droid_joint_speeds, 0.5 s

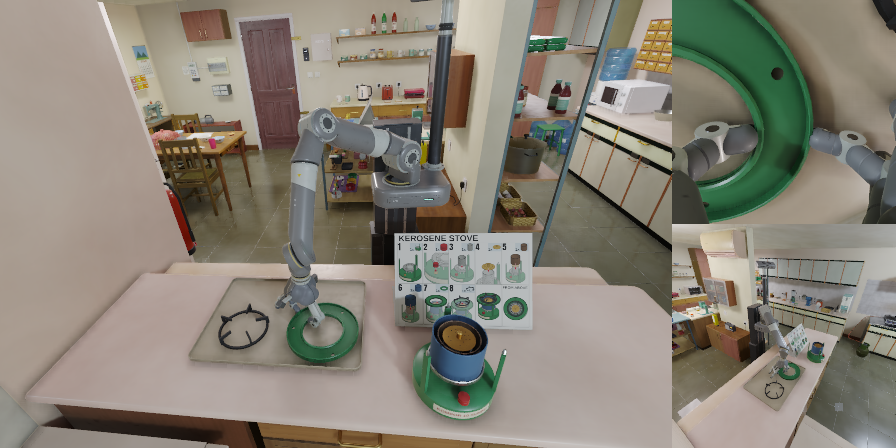R joints 59 59 27 95 143 -45 -40, 484 -377 930, -6 -7 -100, -66 -75 9, 45, tips 0 -36 158, 30 106 171, 0 33 162, -30 106 171. Torso joints 955. Base. Camera 1284 -190 1761, -86 -6 -51, -3 100 -7

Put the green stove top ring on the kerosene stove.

[0.23, -0.09, 0.21, 0.06, 0.13, -0.06, -0.17, 0.83, 0.000, 0.004, -0.002, 0.000, -0.015, 0.007, 0.000, 0.000, -0.002, 0.000, -0.005, 0.003, 0.002, 0.000, 0.000, 0.000]
